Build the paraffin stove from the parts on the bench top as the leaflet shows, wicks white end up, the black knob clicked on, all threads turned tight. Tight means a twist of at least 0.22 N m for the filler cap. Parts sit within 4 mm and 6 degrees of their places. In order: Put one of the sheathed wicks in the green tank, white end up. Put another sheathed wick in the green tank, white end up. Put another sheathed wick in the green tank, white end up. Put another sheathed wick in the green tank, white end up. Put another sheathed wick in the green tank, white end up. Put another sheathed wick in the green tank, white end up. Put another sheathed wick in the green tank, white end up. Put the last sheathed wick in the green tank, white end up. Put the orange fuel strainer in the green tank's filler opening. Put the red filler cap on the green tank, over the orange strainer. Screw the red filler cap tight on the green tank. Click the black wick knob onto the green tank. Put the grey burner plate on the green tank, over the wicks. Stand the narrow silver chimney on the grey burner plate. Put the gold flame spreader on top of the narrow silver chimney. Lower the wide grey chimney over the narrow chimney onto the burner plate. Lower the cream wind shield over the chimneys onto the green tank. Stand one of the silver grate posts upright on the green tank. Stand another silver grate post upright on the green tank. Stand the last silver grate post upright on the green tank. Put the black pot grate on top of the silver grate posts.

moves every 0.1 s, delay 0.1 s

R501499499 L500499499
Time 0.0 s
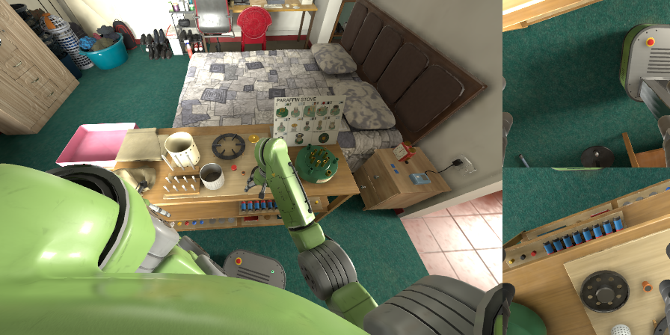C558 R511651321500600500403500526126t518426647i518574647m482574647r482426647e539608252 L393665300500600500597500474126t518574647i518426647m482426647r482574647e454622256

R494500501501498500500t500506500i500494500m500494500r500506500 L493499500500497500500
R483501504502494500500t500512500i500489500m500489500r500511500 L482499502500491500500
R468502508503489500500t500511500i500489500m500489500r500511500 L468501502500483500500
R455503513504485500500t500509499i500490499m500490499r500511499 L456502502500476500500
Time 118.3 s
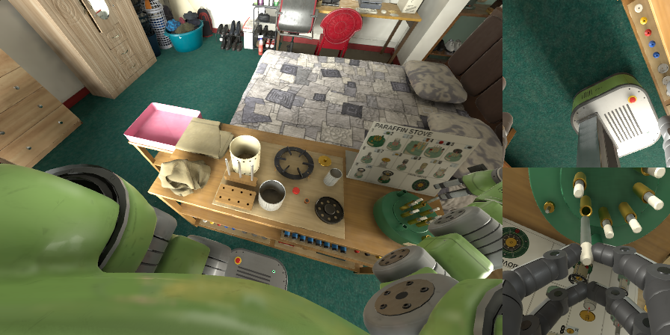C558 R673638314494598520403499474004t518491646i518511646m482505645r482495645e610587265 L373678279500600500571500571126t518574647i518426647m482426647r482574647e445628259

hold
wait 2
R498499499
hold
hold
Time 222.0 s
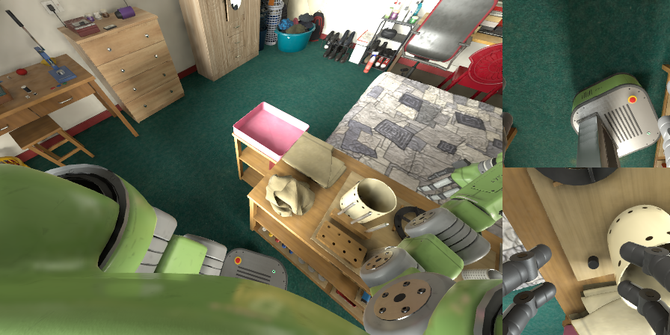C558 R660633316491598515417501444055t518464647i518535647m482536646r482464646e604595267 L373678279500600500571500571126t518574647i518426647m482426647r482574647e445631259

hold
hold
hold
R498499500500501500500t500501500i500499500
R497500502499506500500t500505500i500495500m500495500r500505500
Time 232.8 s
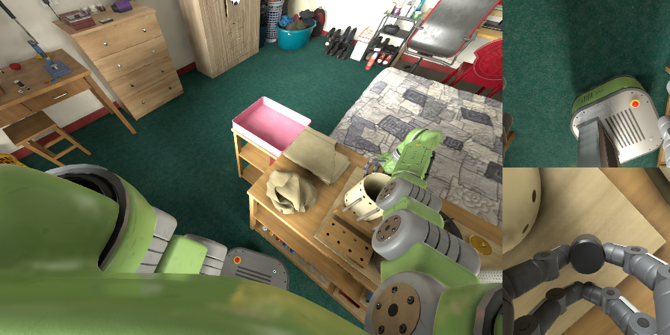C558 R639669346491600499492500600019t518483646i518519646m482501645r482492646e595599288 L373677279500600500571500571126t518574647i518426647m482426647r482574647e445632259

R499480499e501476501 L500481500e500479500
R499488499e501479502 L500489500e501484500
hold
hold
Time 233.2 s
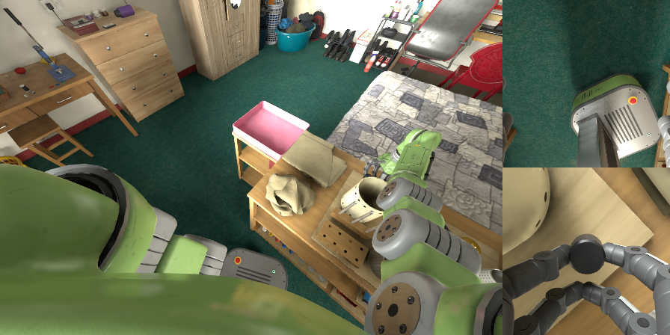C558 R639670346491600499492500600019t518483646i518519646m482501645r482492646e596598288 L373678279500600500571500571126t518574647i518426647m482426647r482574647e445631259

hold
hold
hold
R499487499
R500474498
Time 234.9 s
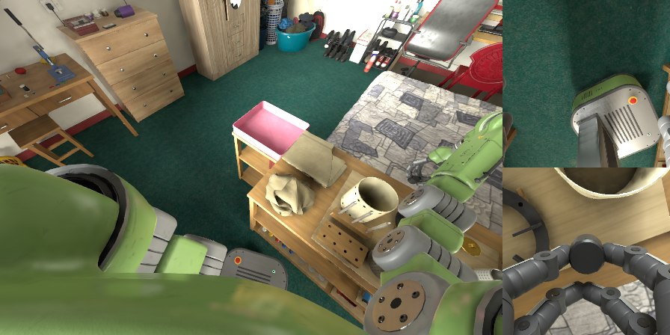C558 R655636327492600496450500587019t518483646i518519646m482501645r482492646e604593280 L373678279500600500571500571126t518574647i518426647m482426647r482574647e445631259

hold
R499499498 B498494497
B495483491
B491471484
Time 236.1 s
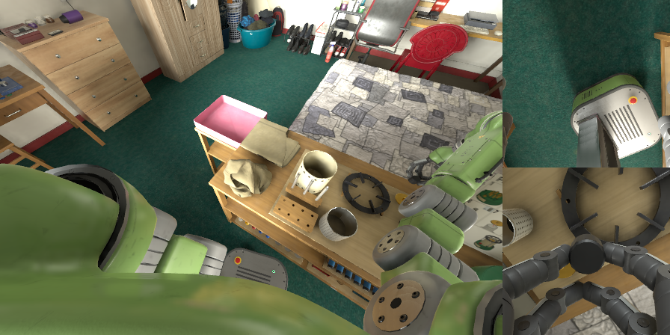C558 R655636326492600496451500587019t518483646i518519646m482501645r482492646e606593277 L372678279500600500571500571126t518574647i518426647m482426647r482574647e447631258

B489466481
B492476487
B497488493
B499493496
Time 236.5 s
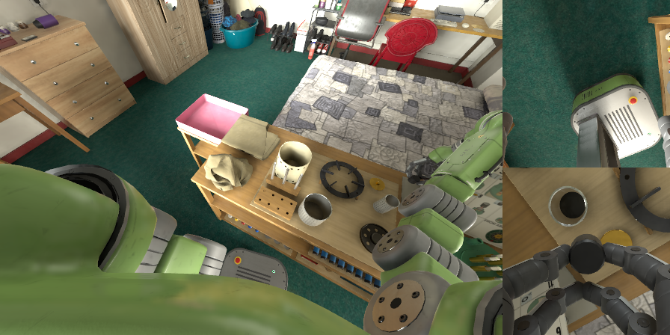C557 R654636327492600496451499587019t518483646i518519646m482501645r482492646e602593281 L371678280499600500571500571126t518574647i518426647m482426647r482574647e443631260

B499488494
B498477488
B498466482
B497456477
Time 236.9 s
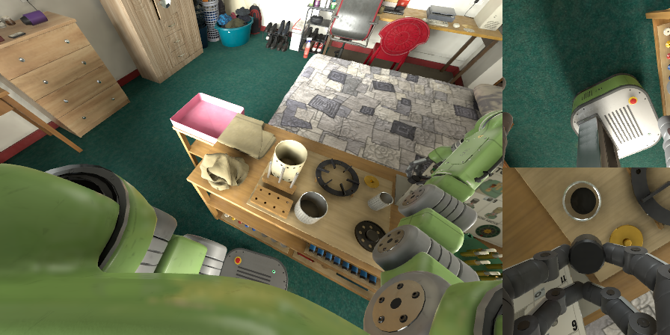C558 R657634326494600495450501587019t518483646i518519646m482501645r482492646e607593279 L374679279501600500571500571126t518574647i518426647m482426647r482574647e449631257

B496448473
B495443470
B495442469
B495443470
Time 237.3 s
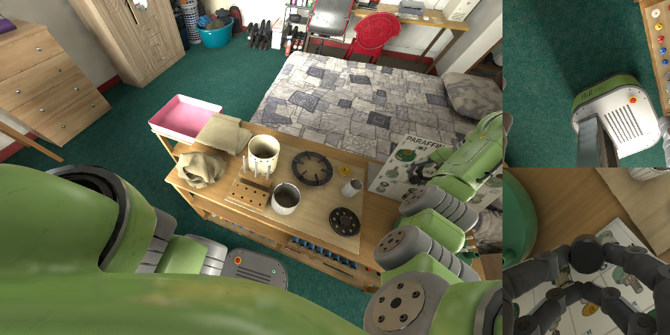C558 R656636326492600496451500587019t518483646i518519646m482501645r482492646e608593277 L373678279500600500570500571126t518574647i518426647m482426647r482574647e449631258

B495446471
B495451474
B496457477
B498466482
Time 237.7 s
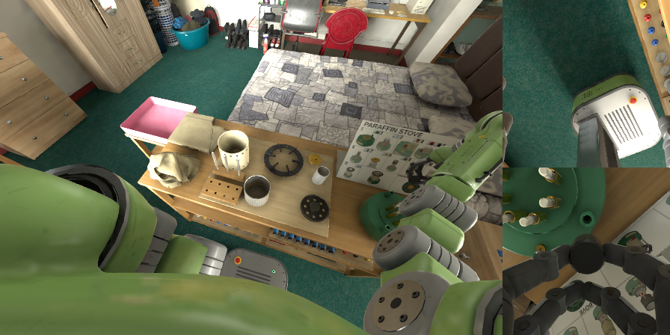C558 R655636326492600496450500587019t518483646i518519646m482501645r482492646e603593280 L372678279500600500571500571126t518574647i518426647m482426647r482574647e444631259

B499477488
B499489494
hold
hold
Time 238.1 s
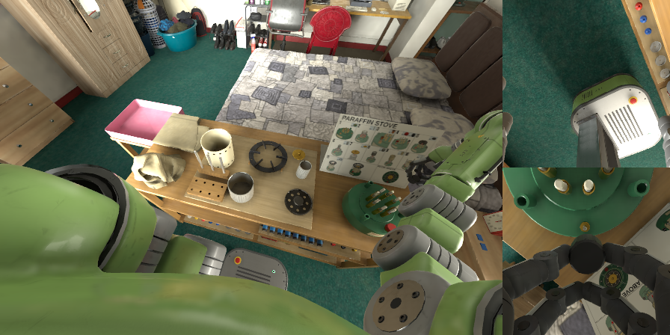C558 R654636327492600496450499587019t518483646i518519646m482501645r482492646e601593281 L371678280499600500570500571126t518574647i518426647m482426647r482574647e442631260

hold
hold
Ri499459476
Ri499459476
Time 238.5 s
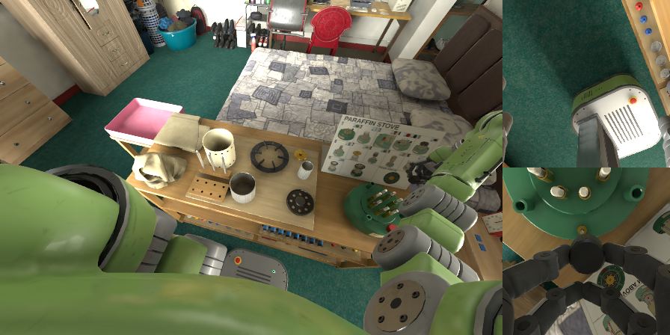C558 R656635326493600496450500587019t518483646i518519646m482501645r482492646e605593280 L373679279500600500571500571126t518574647i518426647m482426647r482574647e446631259

Ri499459476
Ri499459476
Ri499459476
Ri499459476
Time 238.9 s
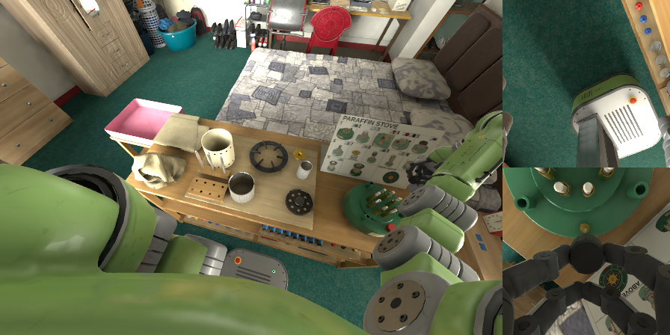C558 R655636326492600496450500587019t518483646i518519646m482501645r482492646e603593280 L373678279500600500571500571126t518574647i518426647m482426647r482574647e445631259

R500507499i499459476
R502520499i499459476
R502532499i499459476
R500538499i499459476
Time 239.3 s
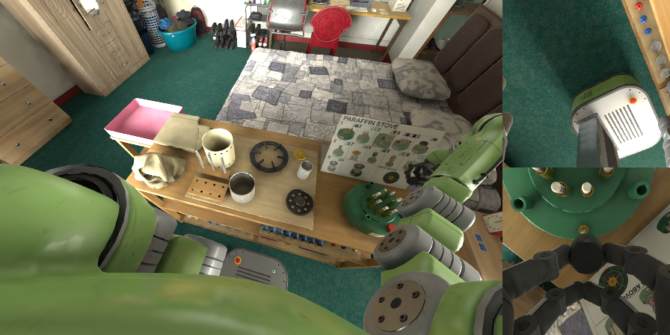C558 R656639327492600496450500587019t518483646i518519646m482501645r482492646e604594280 L373678279500600500571500571126t518574647i518426647m482426647r482574647e445631259

R499534499i498459476
R499526499i498459476
R499514499i498459476
R499505499i498459476
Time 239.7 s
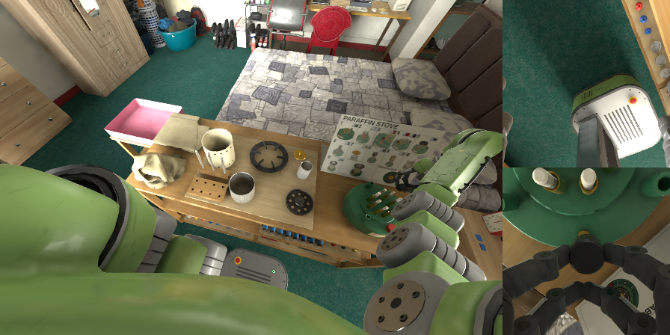C558 R656654326492600495450500587019t518483646i518519646m482501645r482492646e603599279 L373678279500600500571500571126t518574647i518426647m482426647r482574647e445631259

Ri498459476
Ri498459476
Ri498459476
R499503499i498459476
R499509498i498459476
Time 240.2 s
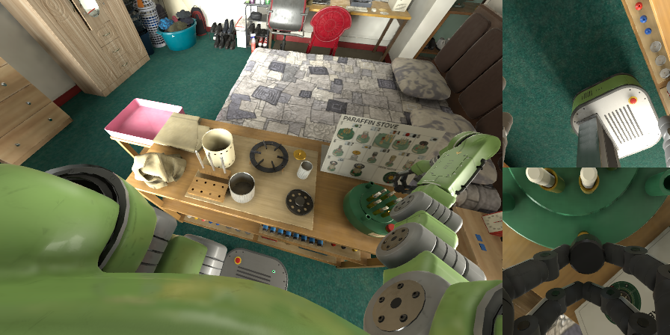C558 R656655326492600496450500587019t518483646i518519646m482501645r482492646e603600279 L373678279500600500571500571126t518574647i518426647m482426647r482574647e445631259

R500513497i498459476
R500512498i498459476
R500510498i498459476
R499509499i498459476
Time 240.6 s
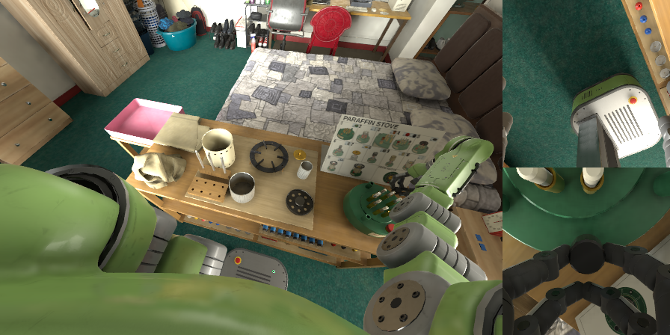C558 R656660326492600496451500587019t518483646i518519646m482501645r482492646e603601278 L373678279500600500571500571126t518574647i518426647m482426647r482574647e445631259

R499507499t501528486i498459476
Ri498459476
Ri498459476
Ri498459476
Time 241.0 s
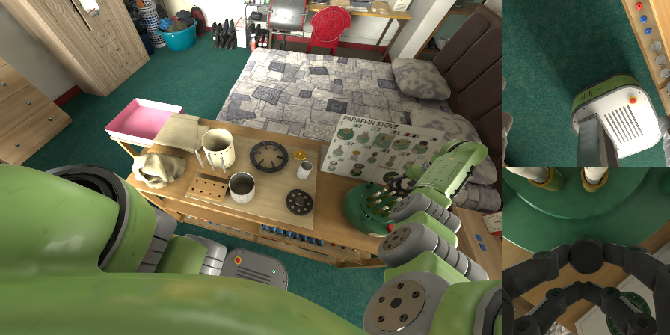C558 R656663326492600496450500587019t518483646i518518646m482501645r482492646e602601278 L373678279500600500571500571126t518574647i518426647m482426647r482574647e445631259

Ri498459476
R498503499i498459476
R498508499i498459476
R499511499i498459476
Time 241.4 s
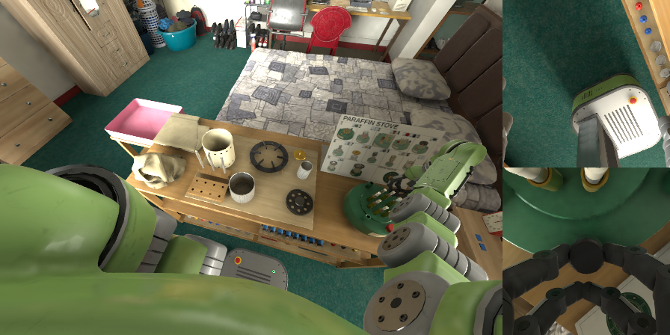C558 R656664326493600496450500587019t519483646i518518646m482501645r482492646e602601278 L373678279500600500571500571126t518574647i518426647m482426647r482574647e445631259

R498512499i498459476
R498510499i498460476
R498510499t499528485i499460476
Ri499460476
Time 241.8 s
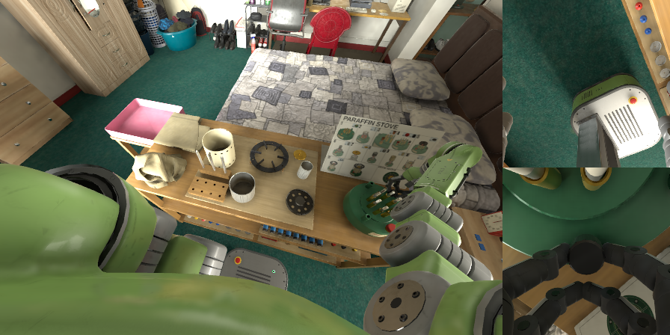C558 R658666327493600496450500587019t519483646i518518645m482501645r482492646e604600279 L373679280500600500571500571126t518574647i518426647m482426647r482574647e446631260

Ri499460477
Ri499460477
R498504499i499460477
R498497499i499461477
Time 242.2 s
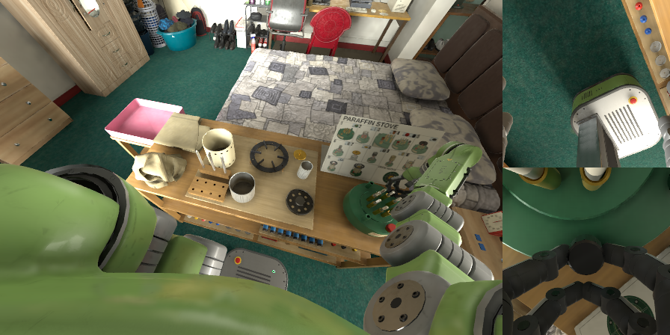C558 R657666327493600496450500587019t518483646i518518645m482501645r482492646e604599280 L373678280500600500571500571126t518574647i518426647m482426647r482574647e446631260

R498496499i499460477
Ri499460477
R498496499i499460477
Ri499460477
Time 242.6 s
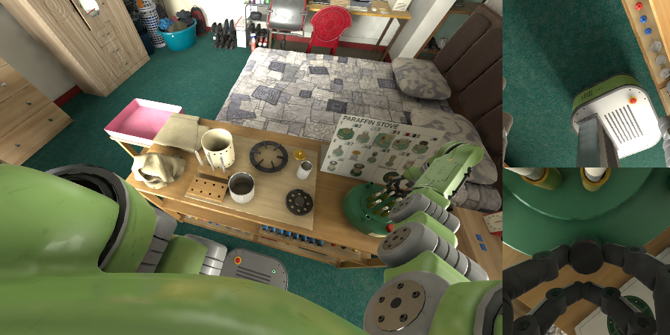C558 R656666326492600496450500587019t518483646i518518646m482501645r482492646e602601278 L372678279500600500571500571126t518574647i518426647m482426647r482574647e445631259

R498498499i499460476
Ri499460476
Ri499460476
Ri499460476
Ri499460476
Ri498460476
Rm500465472
Rr500537472
Rm500466472r500536472
Rt501518492i500474488m500479485r500523485
Rt500503499i500495499m500499498r500501499
Rt500499500i500501500m500505501r500496501
Rt500499500i500501500m500506501r500494501
R499499499t500499500i500501500
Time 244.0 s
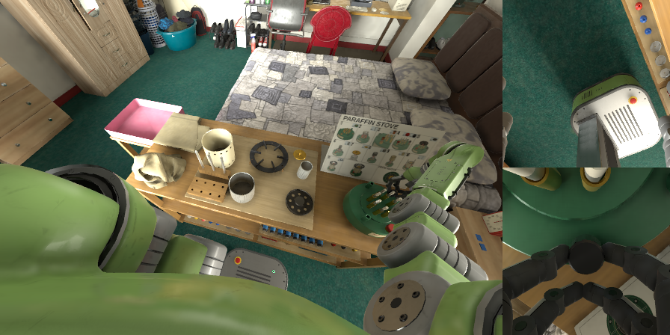C558 R656666326493600496450500587022t518481646i518520646m482504645r482490646e602601278 L373678279500600500571500571126t518574647i518426647m482426647r482574647e445631259

Rt500498500i500502500m500504500r500496500
Rt500493500i500507500m500510501r500490500
Rt500487500i500512500m500519501r500484500
Rt500491500i500508500m500519501
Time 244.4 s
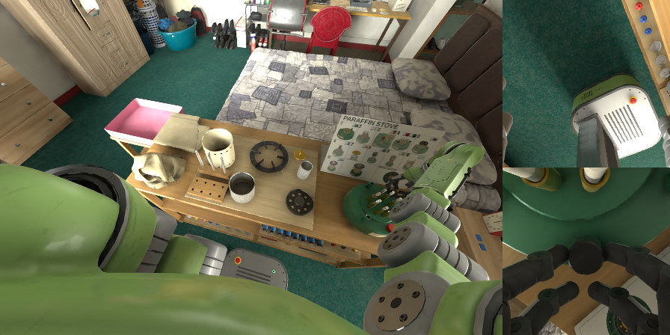C558 R656666326492600496450500587029t518478646i518523646m482510645r482484646e603601278 L373678279500600500571500571126t518574647i518426647m482426647r482574647e445631259

Rt500497500i500503500r500492500
Rt500502500i500498500
Rt500503500
hold
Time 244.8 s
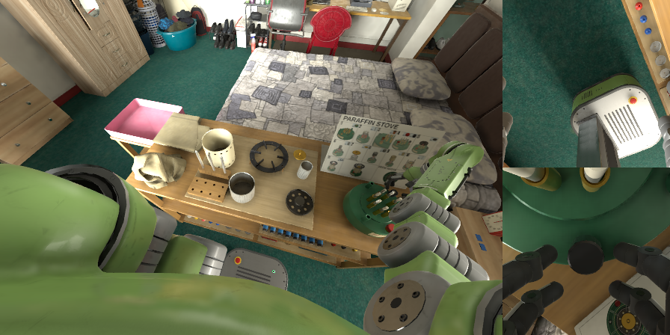C558 R656666326492600496450500587043t518470646i518529647m482528647r482471647e602601278 L373678279500600500571500571126t518574647i518426647m482426647r482574647e445631259

hold
Rm500499500r500501500
R499495499
R499485499
R499474499
R499465499
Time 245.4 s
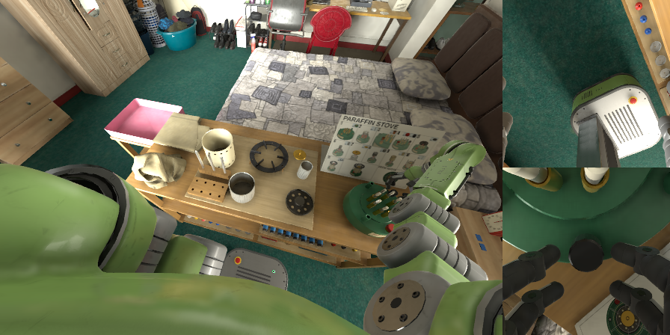C558 R656663326493600496450500587040t518472646i518528647m482528647r482472647e602601278 L373678279500600500571500571126t518574647i518426647m482426647r482574647e445631259

R499462499
R499461499
R499464499
R499473499
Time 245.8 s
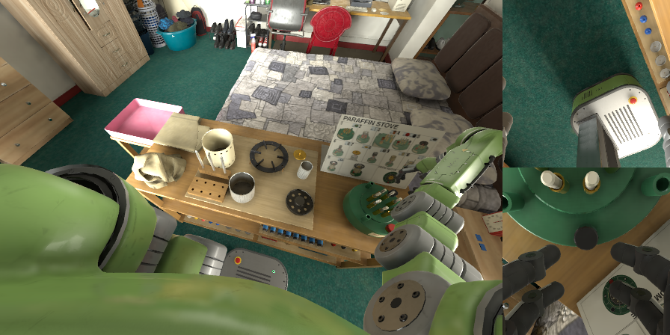C558 R657648326493600496450500587040t518472646i518528647m482528647r482472647e603599279 L373678279500600500571500571126t518574647i518426647m482426647r482574647e445631259

R499483499
R499492499
hold
R499499499
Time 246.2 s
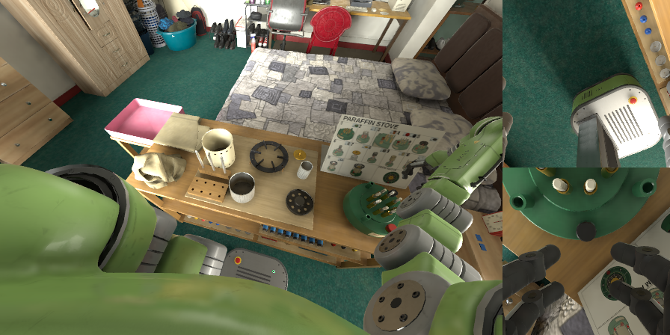C558 R657640326493600496451500587040t518472646i518528647m482528647r482472647e604595279 L373678279500600500571500571126t518574647i518426647m482426647r482574647e445631259

hold
B500503500
B500513500
B500528500
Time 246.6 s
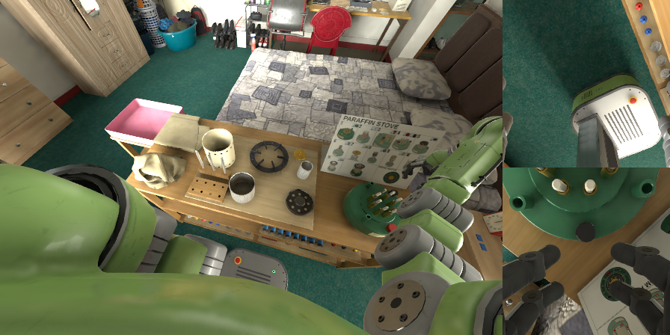C558 R656640326492600496450500587040t518472646i518528647m482528647r482472647e604595280 L372678279500600500571500571126t518574647i518426647m482426647r482574647e445631259

B500541500
B500548500
B500548500
B500542500
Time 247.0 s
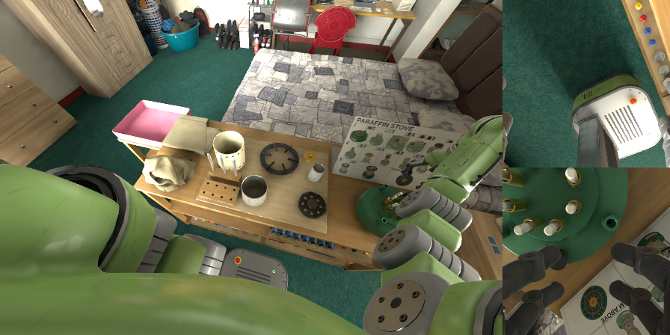C558 R656640326493600496450500587040t518472646i518528647m482528647r482472647e606595279 L372678279500600500571500571126t518574647i518426647m482426647r482574647e447631258

B500528500
hold
hold
hold
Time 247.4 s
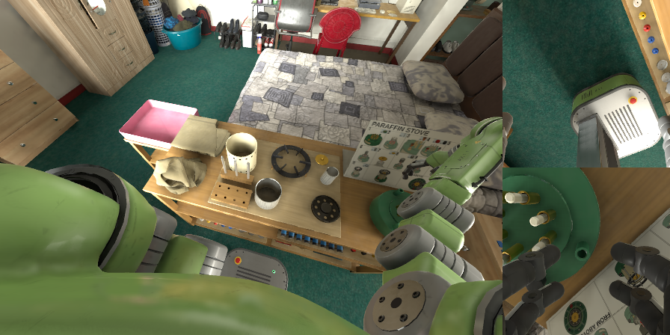C558 R658639325493600495450501587040t518472646i518528647m482528647r482472647e608595278 L375679279501600500571499571126t518574647i518426647m482426647r482574647e449631258

hold
hold
hold
hold
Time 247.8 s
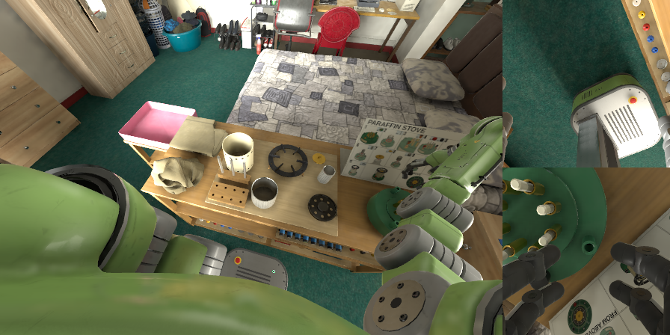C558 R656641326492600496451500587040t518472646i518528647m482528647r482472647e602595280 L372678279499600500571500571126t518574647i518426647m482426647r482574647e443631259

hold
hold
hold
R491504497500498500500t500496500i500504500m500504500r500496500
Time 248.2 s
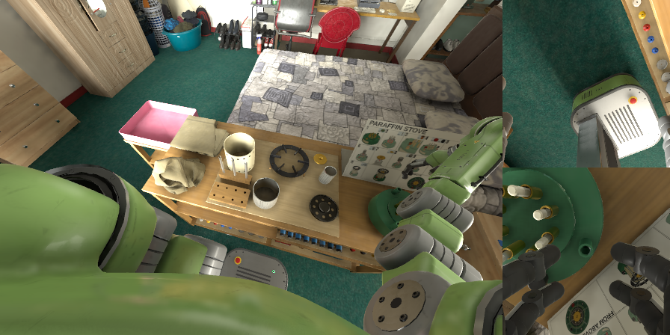C558 R656640326493600496450500587040t518472646i518528647m482528647r482472647e604595280 L373678279500600500571500571126t518574647i518426647m482426647r482574647e445631259

R478508496501495499500t500491500i500509500m500509500r500491500
R464514494501492499500t500486500i500514500m500515500r500486500
R455518492501490499500t500483500i500517500m500517500r500483500
R448522490501489499500t501483500i500519500m500519500r500481500
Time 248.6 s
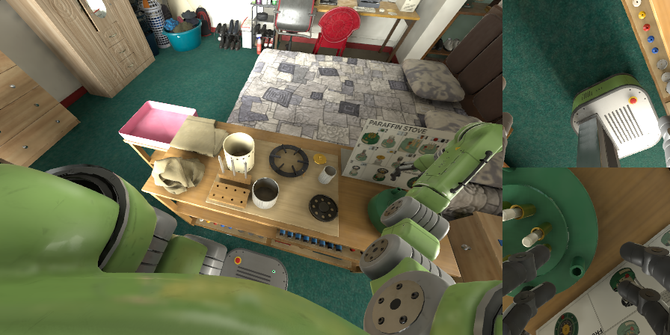C558 R646645324494600497443500582062t518461646i518538647m482539647r482462647e597603277 L373678279500600500571500571126t518574647i518426647m482426647r482574647e445631259

R445525489501488500500t501482500i500519500m500519500r500481500
R443526489500487500500t500483500i500519500m500519500r500481500
R443526490500487500500t500482500i500518500m500518500r500482500
R443526490501487500500t500486500i500515499m500515499r500485499
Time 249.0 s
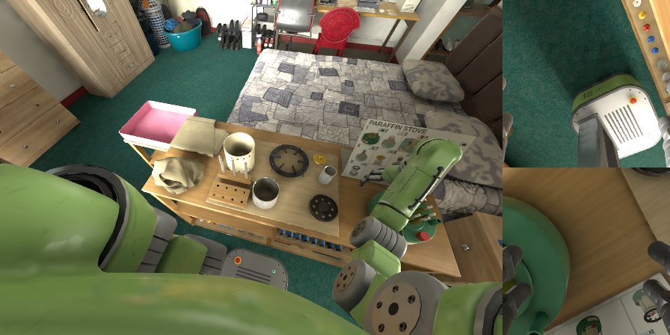C558 R623655320497600498429500571108t519438647i518562647m482562647r482438647e580616268 L373678279500600500571500571126t518574647i518426647m482426647r482574647e445631259

R443527490501487500500
R444527490501487499500t500496500m500504500
R446526490501487499500t500499500r500499500
R451523491501488500500
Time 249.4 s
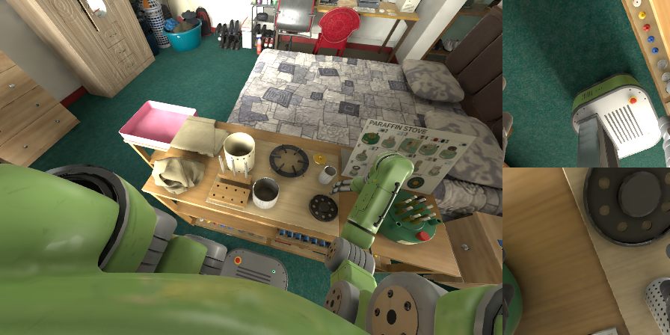C558 R602665317499600499419500558126t519426647i518573646m482574646r482427646e564628256 L373678279500600500571500571126t518574647i518426647m482426647r482574647e446631259

R459519492501490500500
R471514494500493500500
R481509496500496501500
R491504498
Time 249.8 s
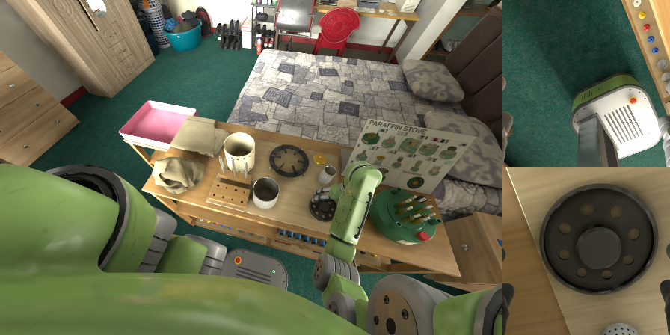C558 R584674314501600500411501545126t519426647i518573646m482574647r482426646e555635247 L373678280500600500571500571126t518574647i518426647m482426647r482574647e446631259

hold
R500500499
hold
R500501499
R499509500500499500500
